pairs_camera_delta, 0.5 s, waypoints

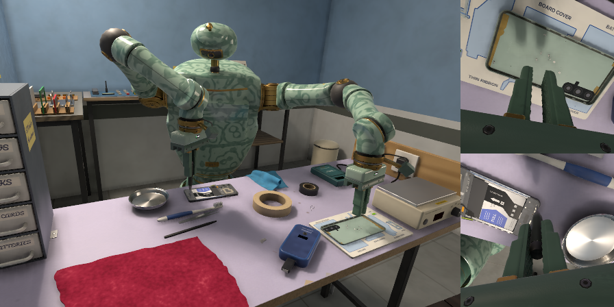R -113 50 790, -6 94 33, -51 26 -82, 11. L 336 146 722, -3 96 28, -80 14 -58, 12. Base. Camera 419, 5 -94 -34

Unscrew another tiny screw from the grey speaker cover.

R: position x=+1 y=+1 z=+0 grip=-11 | L: position x=+0 y=+1 z=+0 | base forward=+0 left=+0 turn_left=+0.0
